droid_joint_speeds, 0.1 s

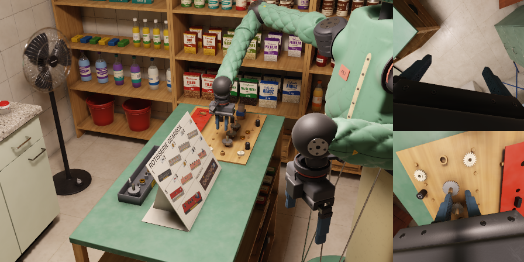R joints 68 87 -100 131 -113 67 -4, 460 -465 112, 0 -1 -100, 79 -61 0, 28. L joints 116 76 -105 102 98 -98 25, 694 581 487, 0 0 -100, 0 100 0, 110. Torso joints 889. Base. Camera 1138 1199 1135, -27 -82 -50, -94 33 -3

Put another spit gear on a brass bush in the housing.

[-0.11, -0.01, -0.05, 0.07, -0.16, -0.07, 0.13, 0.74, 0.00, -0.01, 0.00, -0.01, 0.00, 0.00, 0.00, 0.00, 0.001, 0.000, 0.000, 0.00]
